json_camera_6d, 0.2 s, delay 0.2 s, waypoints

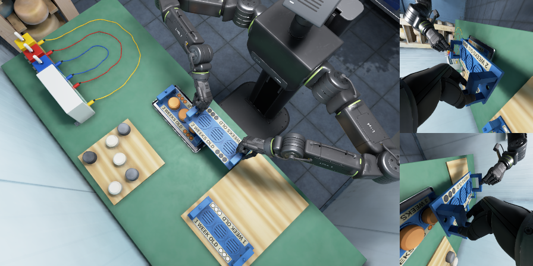R -12 -98 1001, -49 62 61, 67 72 -20, 9, tips 13 25 104, 13 55 105, 6 38 53, -9 35 47, -18 35 43. L 151 78 953, -48 62 62, 66 72 -20, 9, tips 13 -24 104, 13 -54 105, 6 -38 52, -8 -36 47, -19 -35 43. Base. Camera 1123, 1 -27 -96
{"right": {"position": [-0.012, -0.098, 1.001], "rotation": [0.562, -0.313, 0.766, 0.669, 0.717, -0.197], "gripper": 0.009, "thumb": [0.013, 0.025, 0.104], "index": [0.013, 0.055, 0.105], "middle": [0.006, 0.038, 0.053], "ring": [-0.009, 0.035, 0.047], "little": [-0.018, 0.035, 0.043]}, "left": {"position": [0.151, 0.078, 0.953], "rotation": [0.572, -0.313, 0.758, 0.664, 0.720, -0.203], "gripper": 0.009, "thumb": [0.013, -0.024, 0.104], "index": [0.013, -0.054, 0.105], "middle": [0.006, -0.038, 0.052], "ring": [-0.008, -0.036, 0.047], "little": [-0.019, -0.035, 0.043]}, "base": [0.000, 0.000, 0.000]}

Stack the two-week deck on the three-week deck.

{"right": {"position": [-0.127, -0.190, 1.025], "rotation": [0.561, -0.312, 0.766, 0.666, 0.720, -0.194], "gripper": 0.000, "thumb": [0.017, 0.056, 0.090], "index": [0.019, 0.024, 0.089], "middle": [0.006, 0.037, 0.053], "ring": [-0.008, 0.035, 0.048], "little": [-0.018, 0.035, 0.043]}, "left": {"position": [0.035, -0.015, 0.978], "rotation": [0.575, -0.315, 0.755, 0.662, 0.722, -0.202], "gripper": 0.000, "thumb": [0.017, -0.053, 0.090], "index": [0.019, -0.023, 0.090], "middle": [0.006, -0.038, 0.052], "ring": [-0.008, -0.035, 0.047], "little": [-0.018, -0.035, 0.043]}, "base": [0.000, 0.000, 0.000]}
